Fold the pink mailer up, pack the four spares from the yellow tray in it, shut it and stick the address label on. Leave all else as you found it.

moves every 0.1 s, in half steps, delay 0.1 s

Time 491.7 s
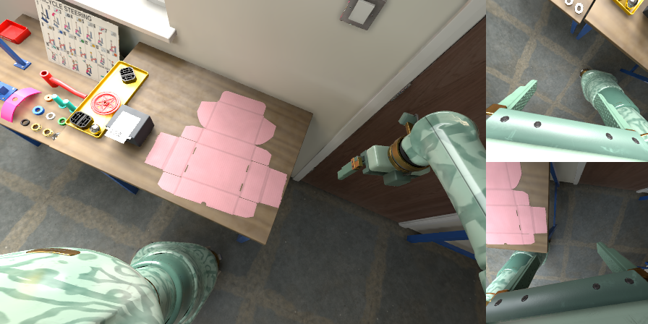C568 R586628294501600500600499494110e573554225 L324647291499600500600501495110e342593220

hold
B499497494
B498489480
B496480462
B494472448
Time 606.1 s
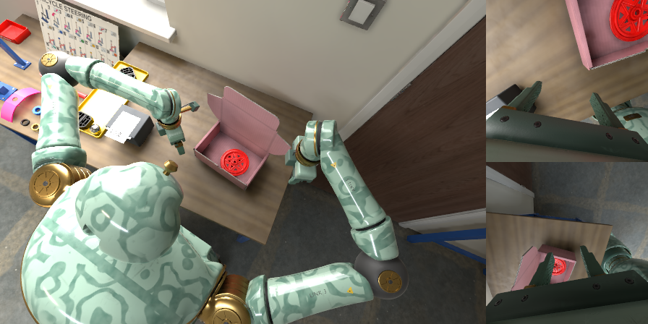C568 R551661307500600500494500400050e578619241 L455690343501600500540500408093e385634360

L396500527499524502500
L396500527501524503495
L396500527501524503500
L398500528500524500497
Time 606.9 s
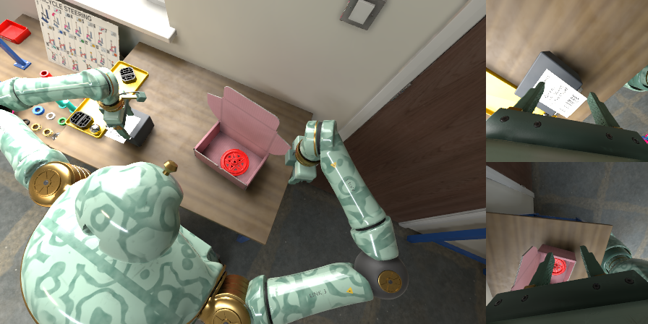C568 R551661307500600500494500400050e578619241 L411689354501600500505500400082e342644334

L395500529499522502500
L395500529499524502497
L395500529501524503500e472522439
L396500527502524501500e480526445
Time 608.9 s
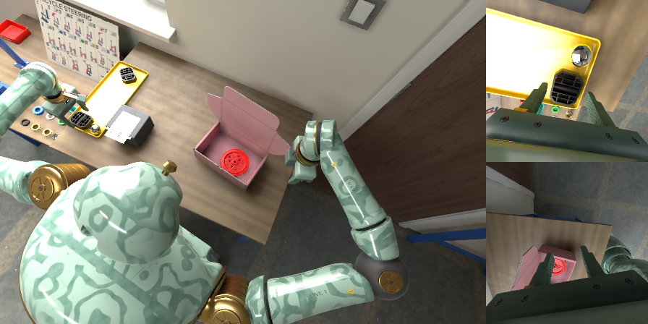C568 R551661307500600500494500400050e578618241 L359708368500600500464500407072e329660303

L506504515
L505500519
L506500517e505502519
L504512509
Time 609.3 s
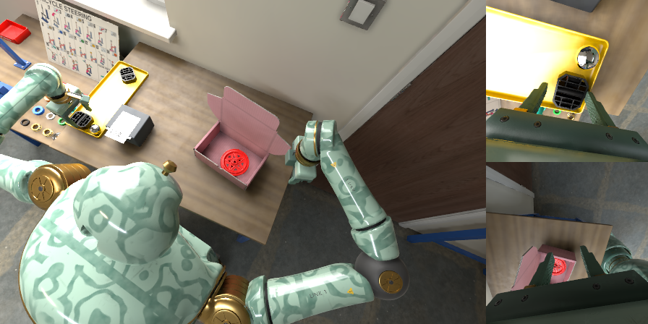C568 R551661307500600500494500400050e578618241 L360710371500600500464500407072e330659306

L501522503
L500516500
hold
hold
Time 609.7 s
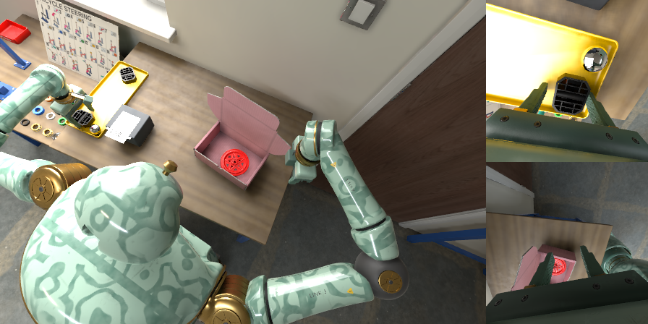C568 R551661307500600500494500400050e578619241 L360713372500600500464500407072e330660307

L500498500500500500497
hold
hold
L499500497500500500497
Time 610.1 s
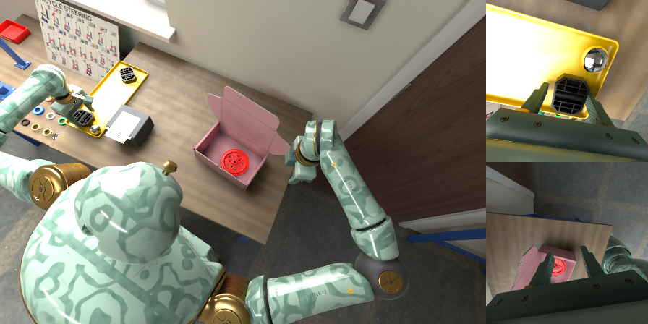C568 R551661307500600500494500400050e578619241 L360713372500600500464500407069e330660307

hold
L500498500500500500497
L500498500
L500498500500500500497
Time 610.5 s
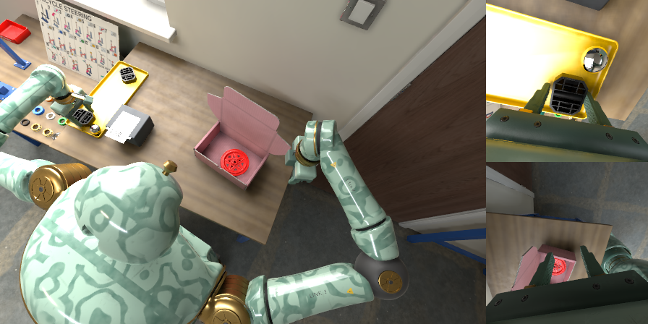C568 R551661307500600500494500400050e578619241 L360713372500600500464500407063e330660307

hold
L500500500500500500497
hold
L498500499500500500497
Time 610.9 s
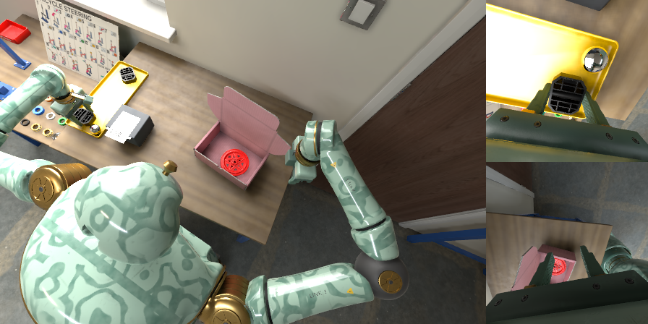C568 R551661307500600500494500400050e578619241 L360713372500600500464500407058e330660307

hold
hold
L501500498
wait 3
L500464500
L500428500e496482503
L503406499e499478511
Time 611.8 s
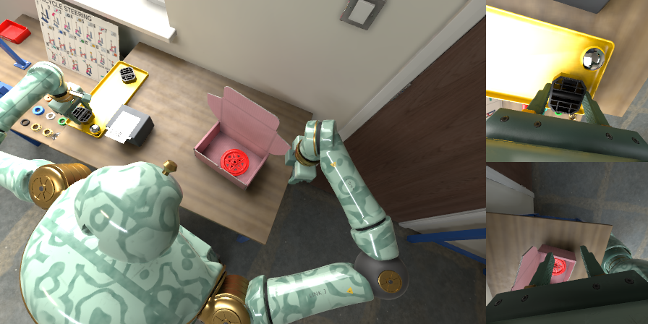C568 R551661307500600500494500400050e578619241 L360708372500600500464500407058e330659307

L509402496500502500500e500474516
L533422491
L560452483500502500500
L586476477500502500500
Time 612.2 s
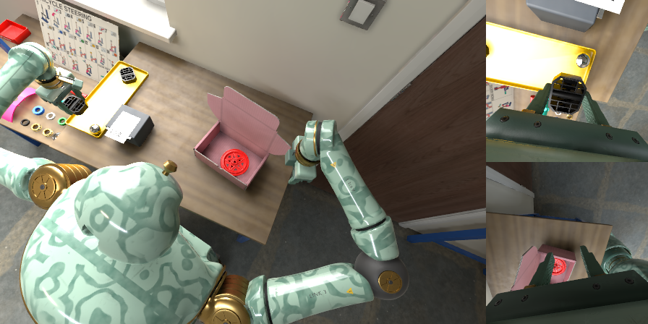C568 R551661307500600500494500400050e578619241 L365690371500600500463500407058e330654310

L601492474498504499500
L607500472498504499500
L610500471500504500500
L608500470500504500500
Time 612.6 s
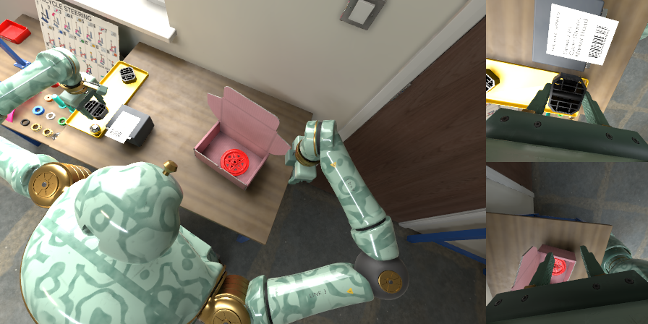C568 R551661307500600500494500400050e578619241 L387689366499600500461500408058e333649318

L608500470499504497500
L610500471499504497500
L610500471498504499500
L610500471498504499500e570472580
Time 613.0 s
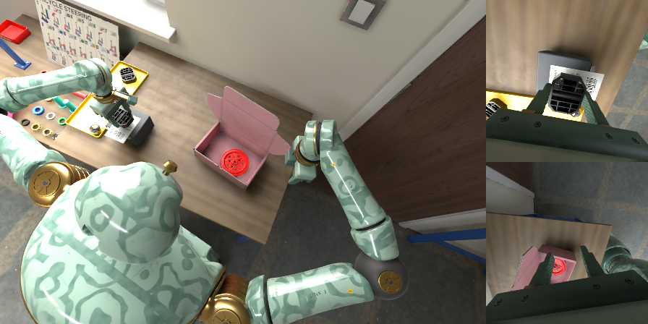C568 R551661307500600500494500400050e578619241 L410689360499600500458500409058e342644333

L608500470501504498500e578466573
L607498472501504498500
L609498473501504498500
L609498473501504498500
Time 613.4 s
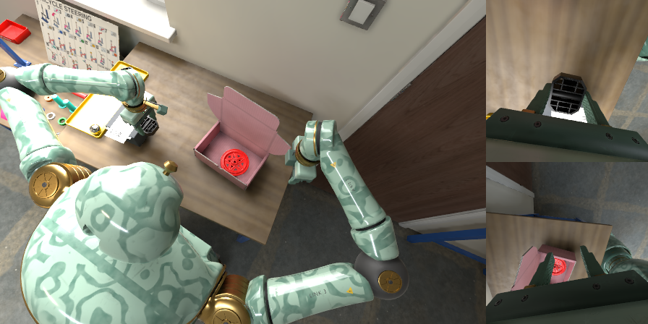C568 R551661307500600500494500400050e578619241 L433689354499600500455500411058e359638349

L610500471499504497500
L610500471499504497500
L609500473501504498500
L609498473501504498500
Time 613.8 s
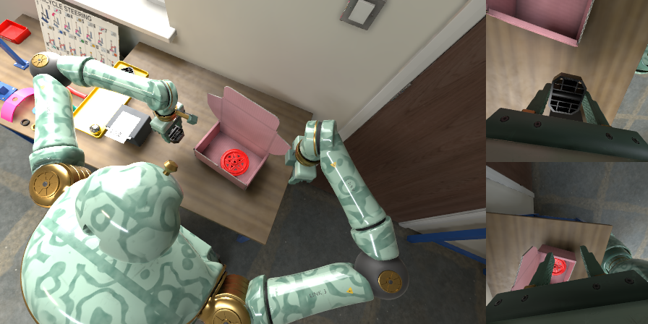C568 R551661307500600500494500400050e578619241 L456689348499600500452500412058e383633360

L611498472501504498500
L611498472499504497500
L610500471499504497500
L609500473501504498500
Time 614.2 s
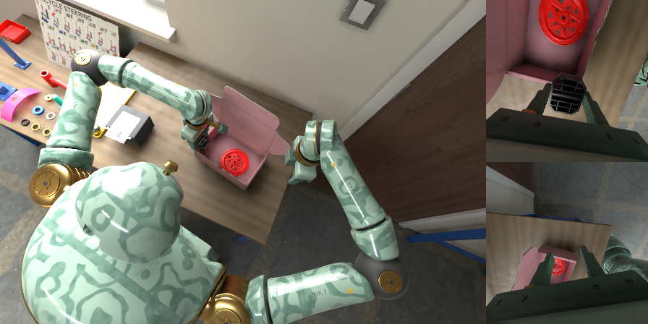C568 R551661307500600500494500400050e578619241 L480689342499600500450499414058e408631362

L609498473501504498500
L609500473501504498500
L601506474501504498500
L574528482
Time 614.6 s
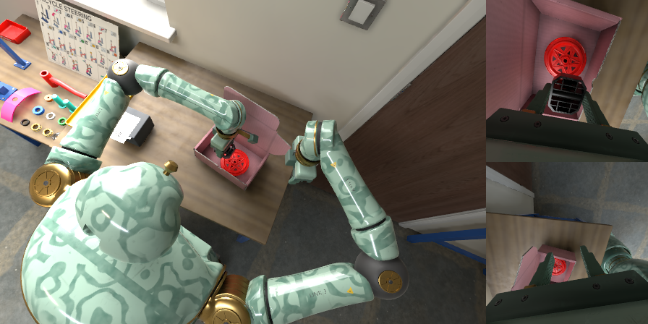C568 R551661307500600500494500400050e578619241 L503690336498600500447499415058e432631357

L544554490502502496500
L520574497
L506582501
L502568501
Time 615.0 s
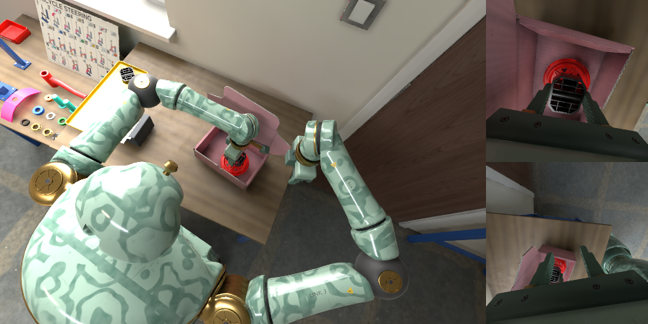C568 R551661307500600500494500400050e578619241 L511702334499600500446500416058e443638353

L500546500
L500522500
hold
hold
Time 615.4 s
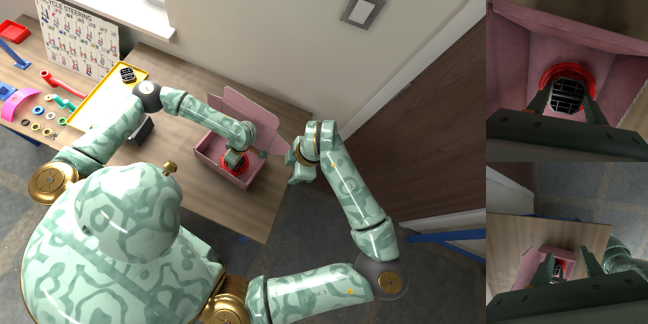C568 R551661307500600500494500400050e578619241 L511710334500600501446500416058e443645353

L497508501498500499512
hold
L500502500500500500500
hold
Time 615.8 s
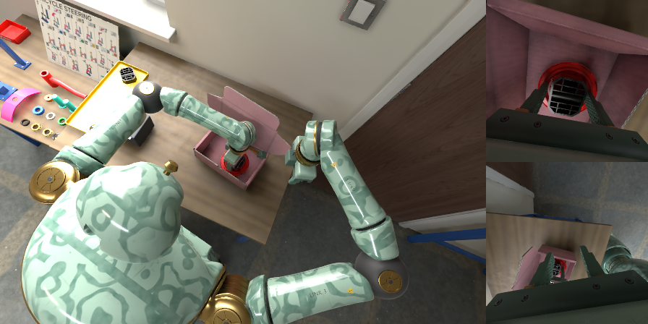C568 R551661307500600500494500400050e578619241 L511711335500600500446500416070e442646354

L498490499
L497454501
L497414501
L491402504
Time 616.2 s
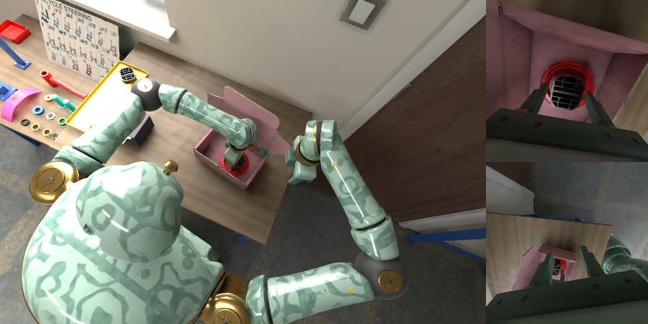C568 R551661307500600500494500400050e578619241 L511705335500600500446500416070e442643354

L475418512500502500500
L447450530499504502500
L419480542499508502500
L407496549500508500500
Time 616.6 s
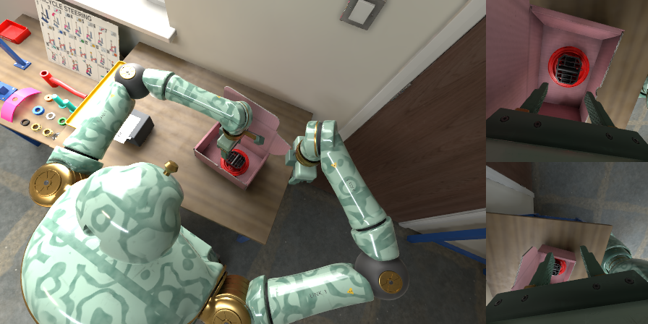C568 R551661307500600500494500400050e578619241 L503690339500600500444500417070e436632356

L404500550500508500500
L403500551499508502500
L403500551501508503503
L403502551501508503500
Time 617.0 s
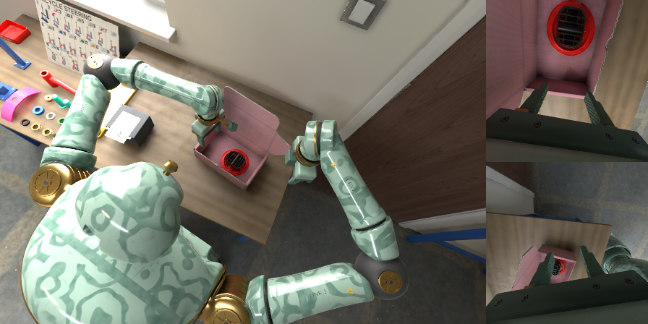C568 R551661307500600500494500400050e578619241 L483690350500600500439500421071e414633362

L404502554500508500500
L408502559500508500500
L412502563499508502500
L417504568501508503500
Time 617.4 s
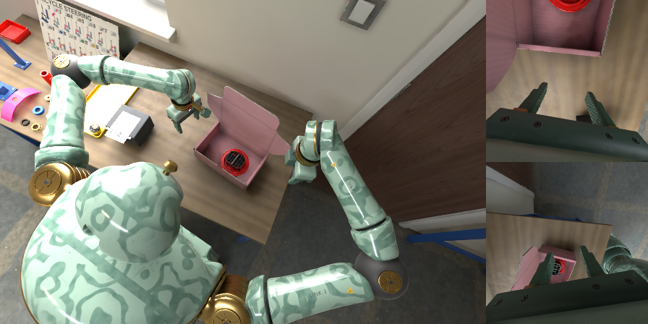C568 R551661307500600500494500400050e578619241 L463690362501600500434501424073e393636362

L419504572502508501500
L421504573500508500500
L419502572499508502500
L421502573501508503500
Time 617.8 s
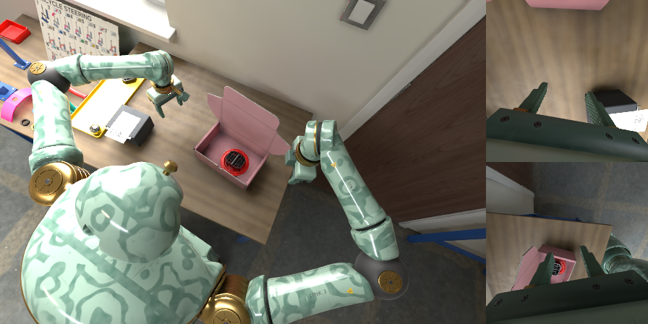C568 R551661307500600500494500400050e578619241 L445691377500600500430500429073e377640359

L421502573502506501500
L421504573502506501500
L421504573502508501500
L422502571500508500500
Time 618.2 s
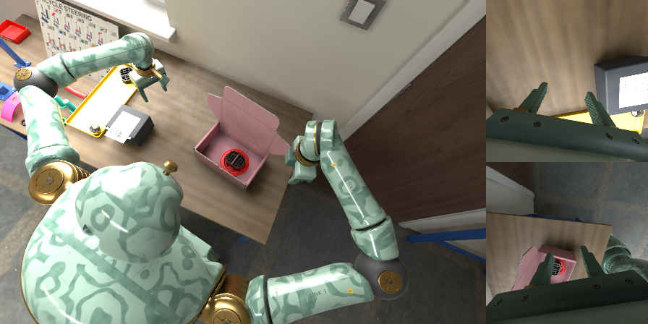C568 R551661307500600500494500400050e578619241 L428692393500600500426500433073e368643355

L422502571500508500500
L421502573502508501500
L423502574503508499500
L423502574503508499500
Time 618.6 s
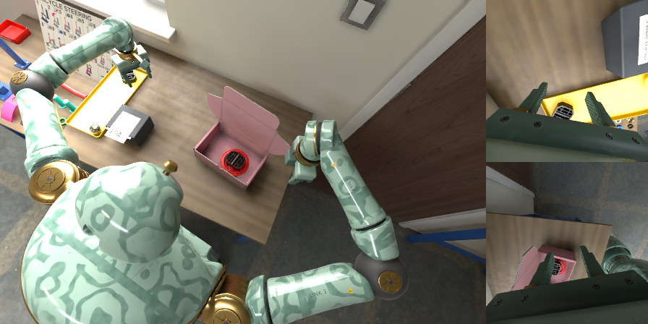C568 R551661307500600500494500400050e578619241 L410693408500600499422499437073e365645353

L423504574502508501500
L427508569502506501500
L437516561502506501500
L457542540
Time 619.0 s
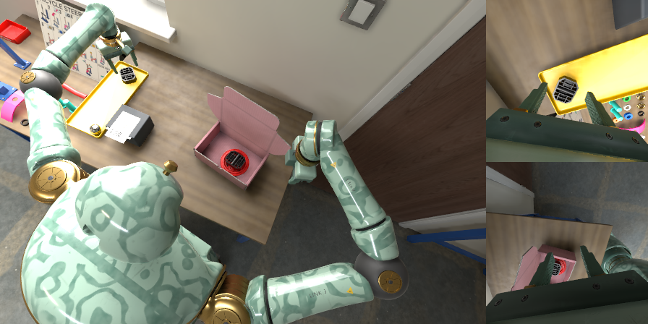C568 R551661307500600500494500400050e578619241 L394694423501600499419500442073e369646356

L480562519
L496544507
hold
L503498499
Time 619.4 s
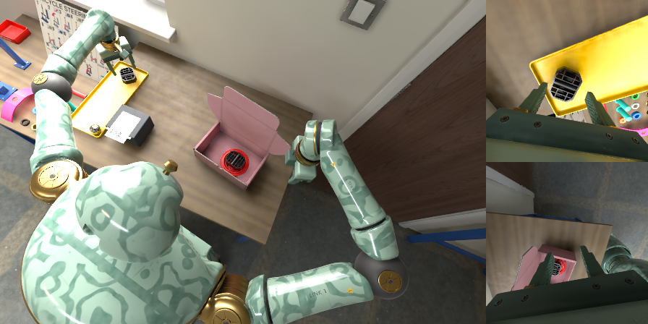C568 R551661307500600500494500400050e578619241 L389704427500600499418500443073e373650357

hold
L500504500500502500500
L503518499500512500500e502500501
L504534497500522500500
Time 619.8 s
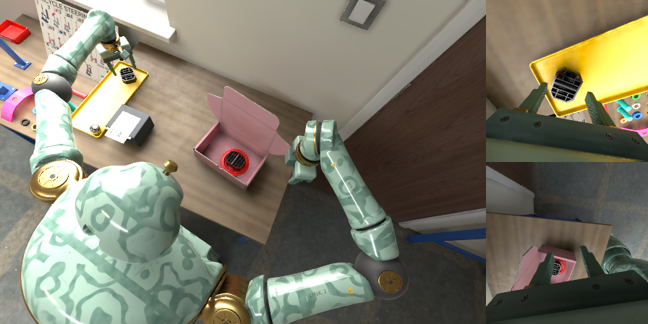C568 R551661307500600500494500400050e578619241 L390704427500600500417500444073e373650357

L503542499500516500500
L501542498
L501526498
hold
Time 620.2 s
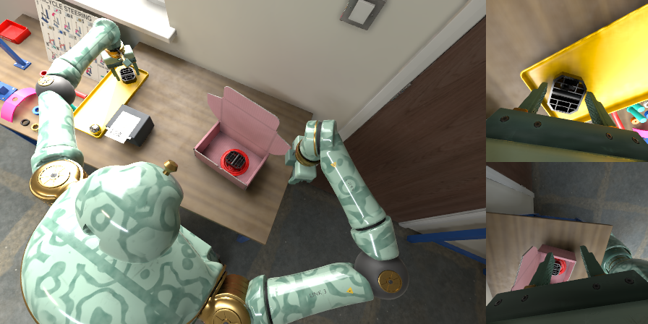C568 R551661307500600500494500400050e578619241 L390713427500600499412499452073e374653357

hold
L498498499501500498497
hold
L500498500500500500497
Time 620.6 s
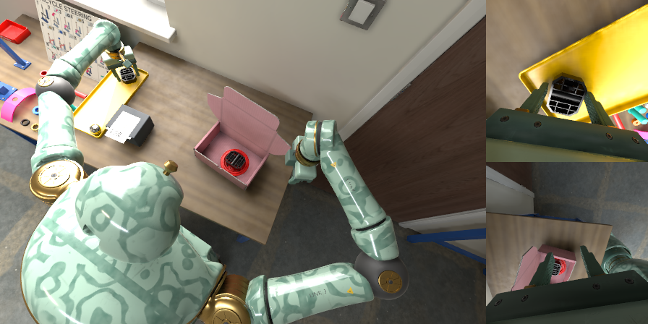C568 R551661307500600500494500400050e578619241 L390713427500600500412500452070e374653357

hold
L501498498500500500497
hold
L498500499500500500497
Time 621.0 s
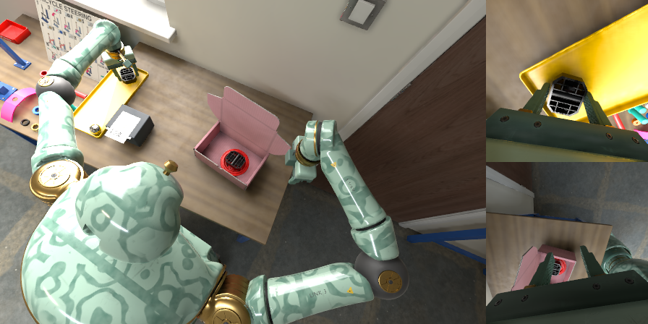C568 R551661307500600500494500400050e578619241 L390713427500600500412500452064e374653357

hold
L500498500502500501497
hold
L498498499500500500497
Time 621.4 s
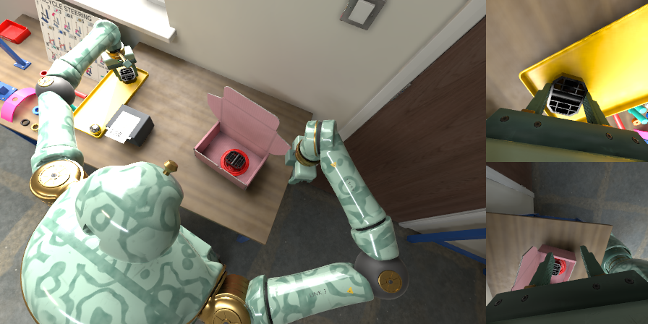C568 R551661307500600500494500400050e578619241 L390713427500600500412500452059e374653357

hold
L501498498500500500497
hold
hold
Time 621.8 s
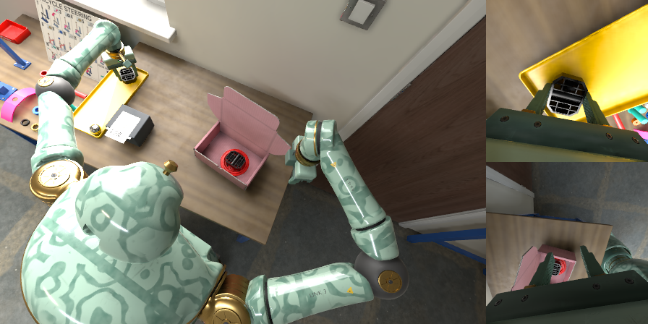C568 R551661307500600500494500400050e578619241 L390713427500600500412500452059e374653357

hold
L500464500
L501430498
L509414489
L522422478500498500500
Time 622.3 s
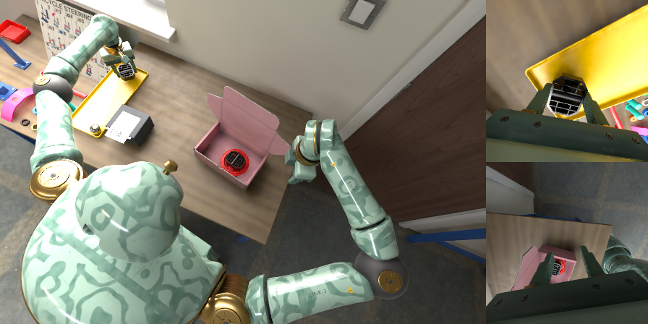C568 R551661307500600500494500400050e578619241 L391706427500600500412500452059e373651357

L547448457500494500500
L567476437500490500500
L578490424498490499500
L579492423498490499500e484488491
